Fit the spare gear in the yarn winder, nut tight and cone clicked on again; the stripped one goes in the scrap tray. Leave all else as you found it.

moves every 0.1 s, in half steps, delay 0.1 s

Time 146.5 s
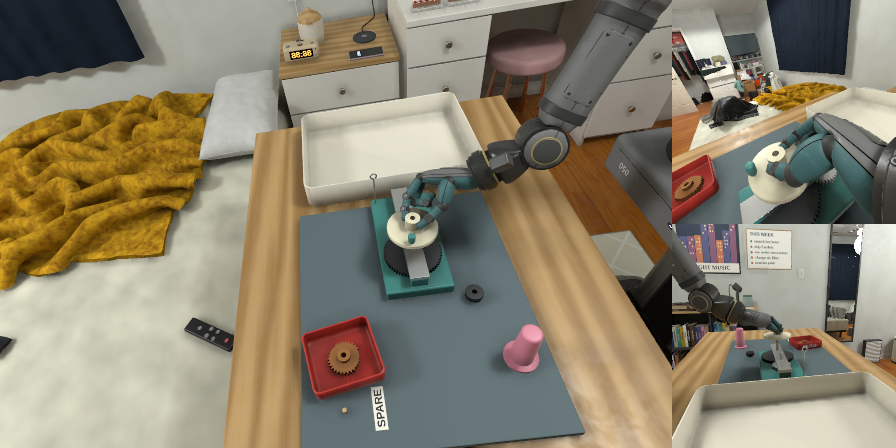C549 R515628358442558443430501572009t513524604i514553605m505538553e604541385

R500514500
R500510500
hold
R499504502
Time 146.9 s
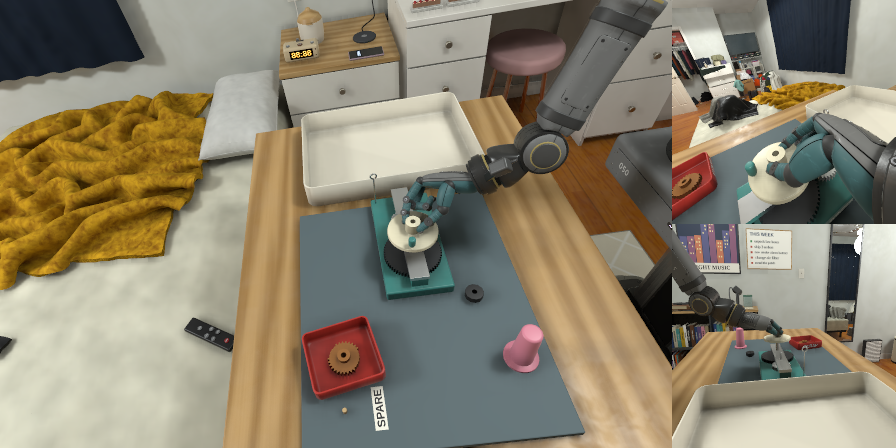C549 R515630358442558443430501572009t513524604i514553605m505538553e602542386

hold
hold
R500510500
R500516500
R500522500t505530486i504472486
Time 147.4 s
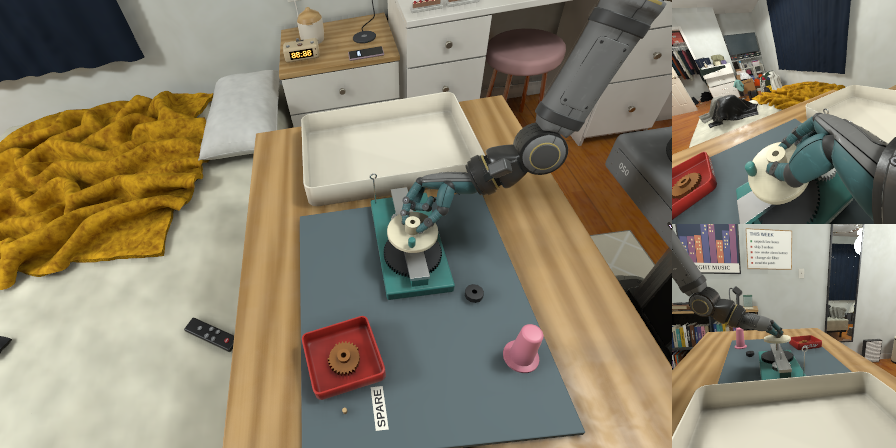C549 R515631358442558443430501572009t513524604i514553605m505538553e602543386

R499522502
hold
R500510500
hold
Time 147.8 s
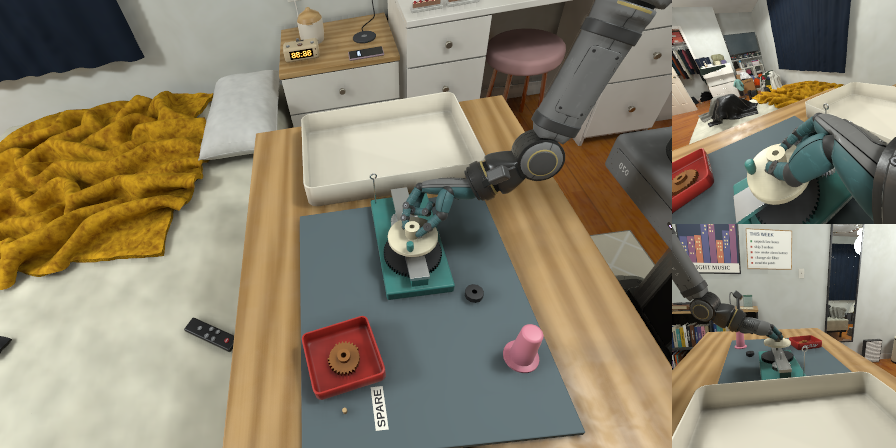C549 R515634358442558443430501572009t515524604i513553604m505538552e600545386

hold
hold
R500514500
R502526501
R500532500
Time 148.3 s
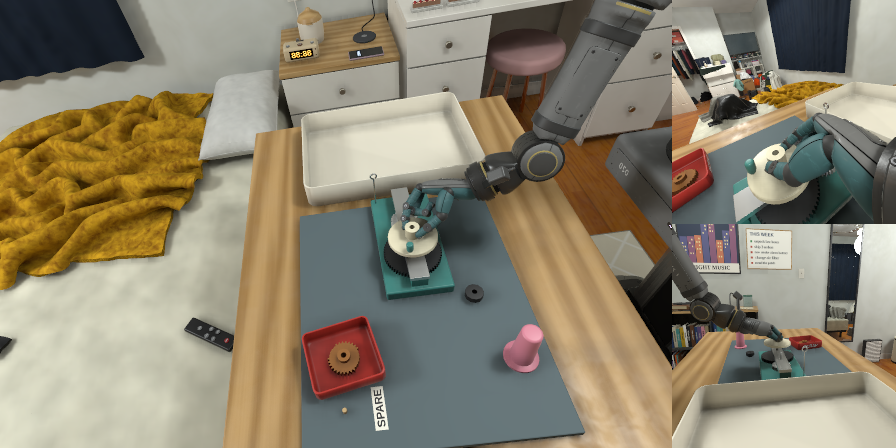C549 R515634358442558443430501572008t515524604i513553604m505538552e599545386

R500530500
R500520500
hold
hold
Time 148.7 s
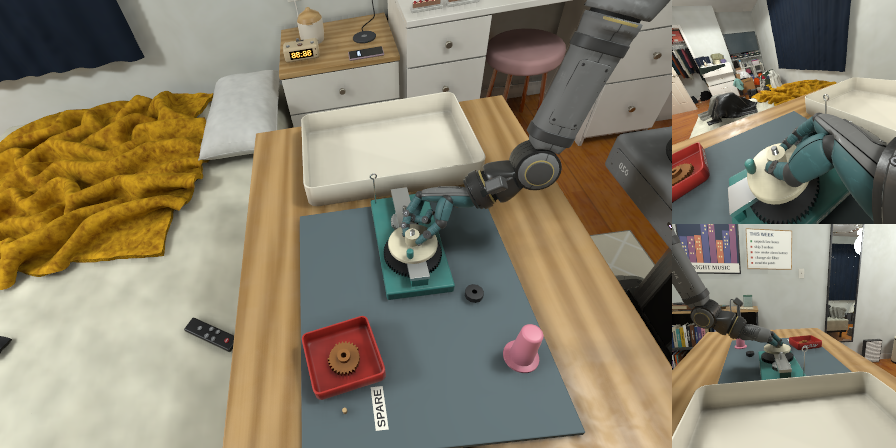C549 R515639358442558443430501572008t515524604i513553604m505538552e596548387

hold
hold
Rt501516495i502485495
Rt500501500i500499500
Rt500499500i500501500
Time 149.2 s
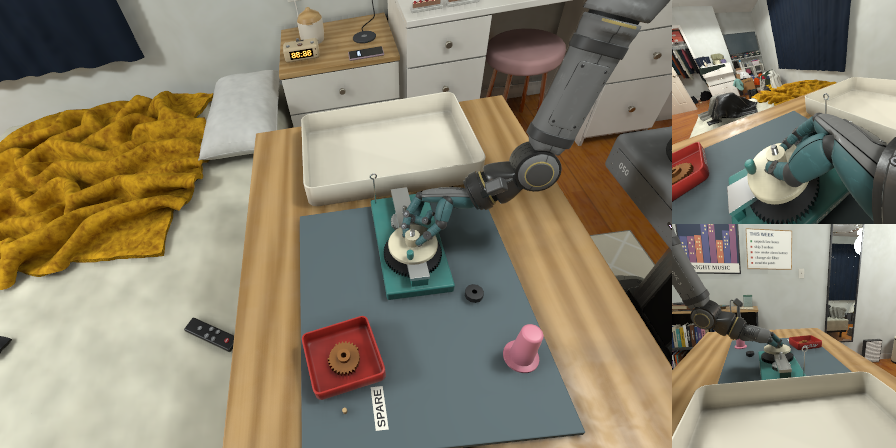C549 R515639358442558443430501572009t515524604i513553605m505538552e596548387

Rt500499500i500502500
Rt500499500i500502500
Rt500498500i500502500
Rt499491500i500509500m500499504
Rt499491500i500509500m500500505
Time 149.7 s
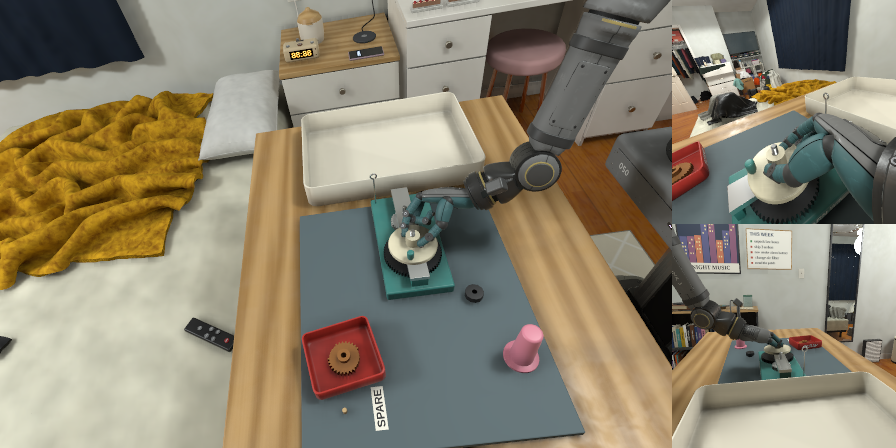C549 R515639358442558443430501572013t515521604i513556605m505538552e596548387

Rt499493500m500500505
Rt499497500m500500505
Rt499499500m500500504
Rm500499504
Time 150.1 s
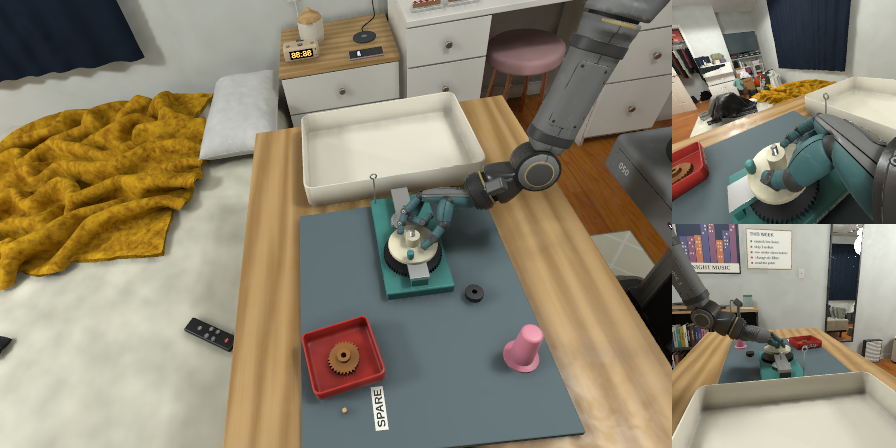C549 R515639358442558443430501572026t514513604i513565605m505537558e596548387

R500492500
R500470500
R500444500
R499424502
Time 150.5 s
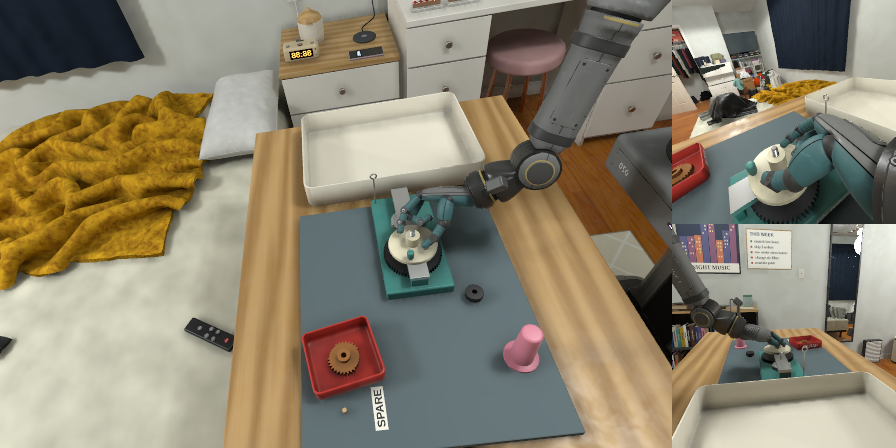C549 R515637358442558443430501572026t513513604i513565605m505536562e597547386

R499416502
R500418500
R500436500
R500464500
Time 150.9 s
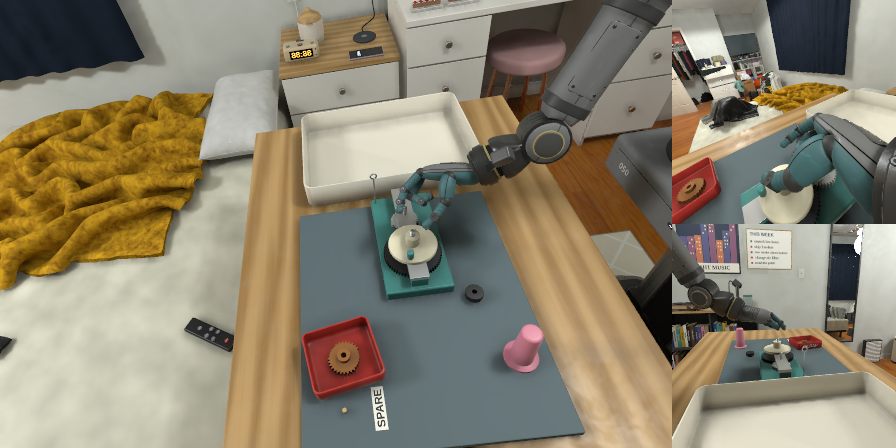C549 R515623358442558443430501572026t513513604i513565605m505536562e607539384

hold
R499500502
hold
hold
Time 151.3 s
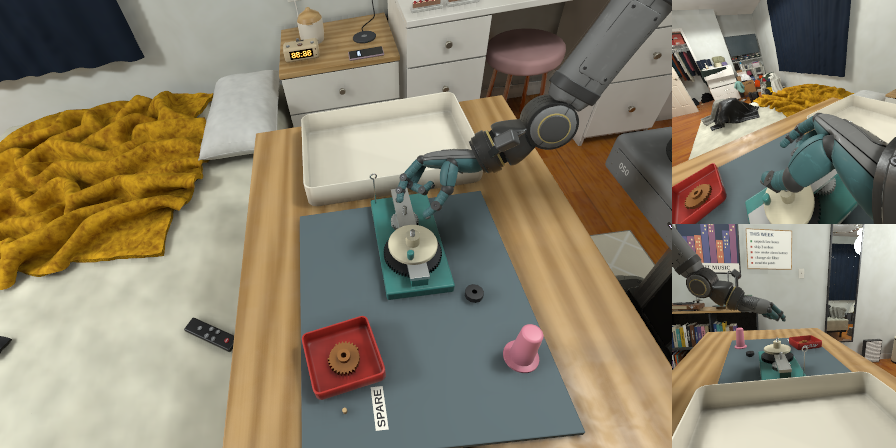C549 R515618357442558443430501572026t513513604i513565605m505536562e611536383

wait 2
R499506497504498498500
R501516488509490494500
R502530472518476488500e493506507
R507544454528460483500e485512512
R513556441538442480500e477516516
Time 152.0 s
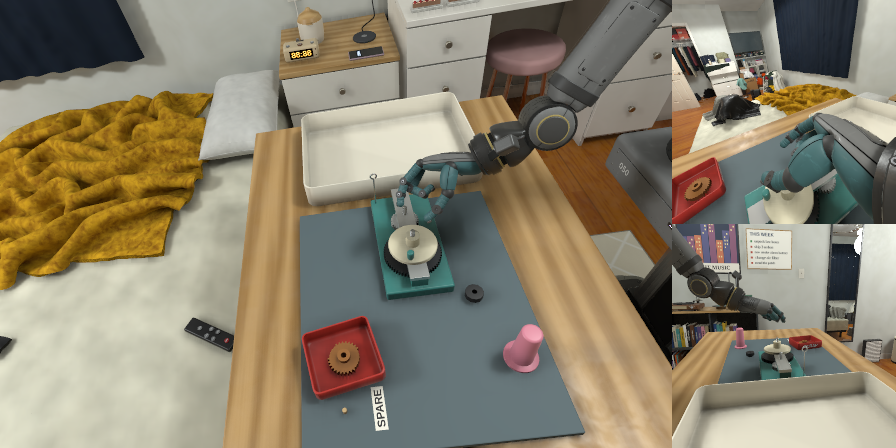C549 R515621356447562443427500568026t513513604i513565605m505536562e610537383

R523564431546426478500e472520517
R530570426551412479500e467526521
R539570428553398483500e464532524
R546564432554384488500e462538528
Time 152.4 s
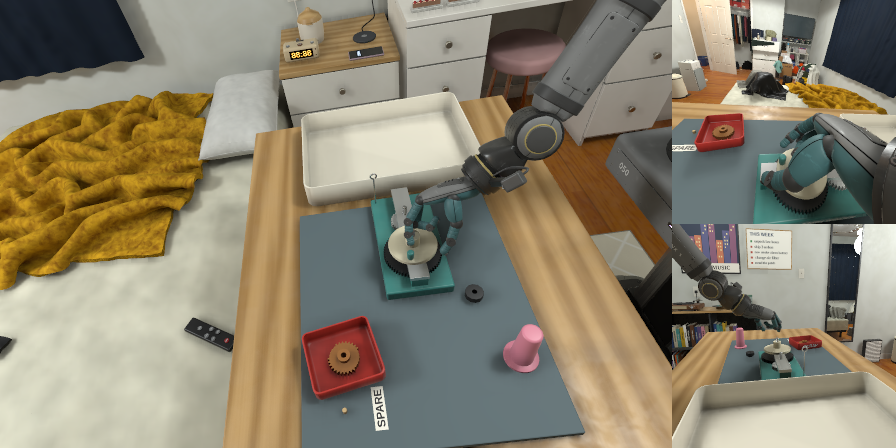C549 R520631344478582446406498534026t513513604i513565605m505536562e604541386

R551556443551374496500e463542530
R552546455544370503500e462546535
R548536468535368509500e465548537
R542526480528368516500e468550536
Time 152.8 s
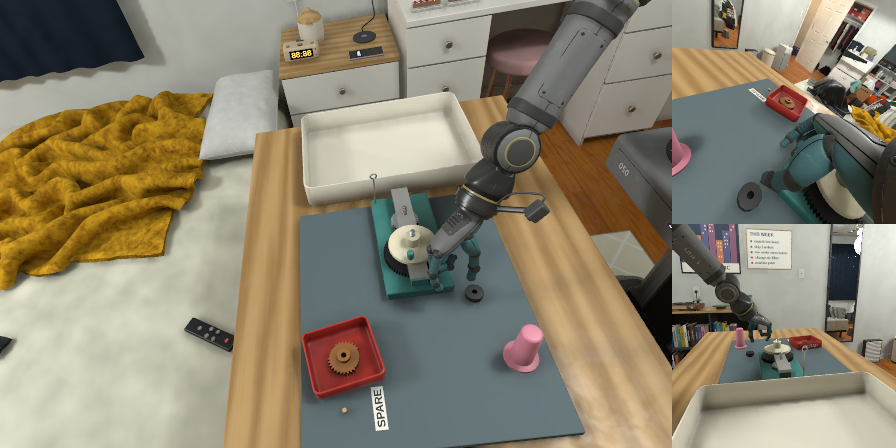C549 R529642335513595472406502465026t513513604i513565605m505536562e597548391

R532518495520374521500e472550534
R525512505512382522500e479546532
R518506512504396522500e481544528
R513504516500410522500e486536524
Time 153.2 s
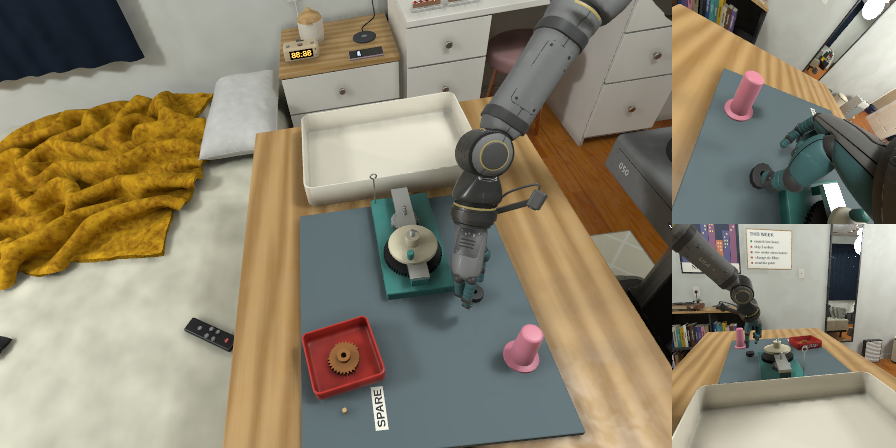C549 R535645333514599497456504410026t513513604i513565605m505536562e592557397

R508502517498426518500
R504502515497444515500
R502502511498462511500
R501502506498480506500
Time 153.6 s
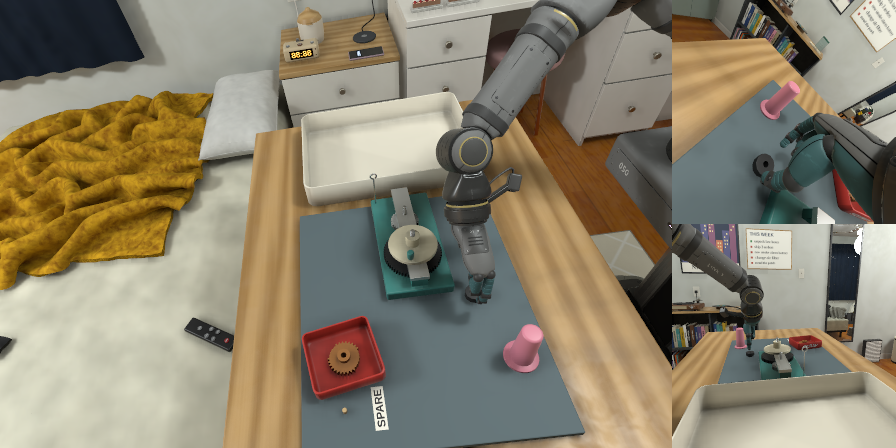C549 R537645336503600501501501400026t513513604i513565605m505536562e589563401

hold
R499502502500498500500
hold
hold
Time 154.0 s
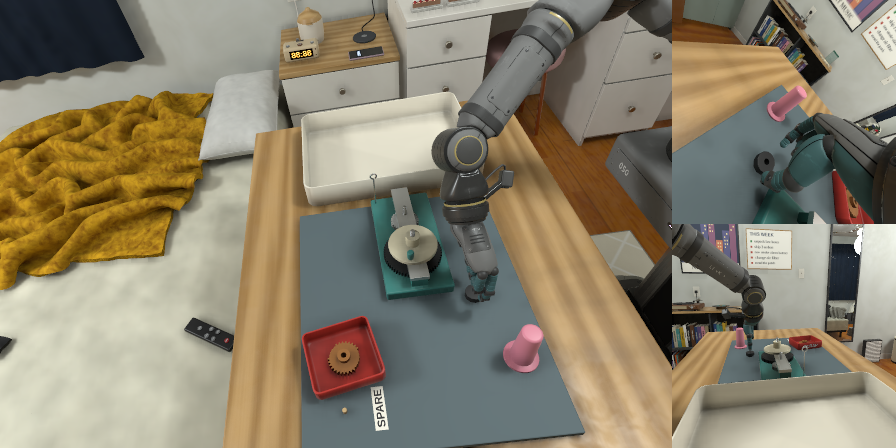C549 R537645336500600500510500401026t513513604i513565605m505536562e589565401

R502502501
Rt500499500i500502500m500500501
Rt499494501i501508502m499501512
Rt499486501i504514502m499513531
Rt500480499i505519499m499540540
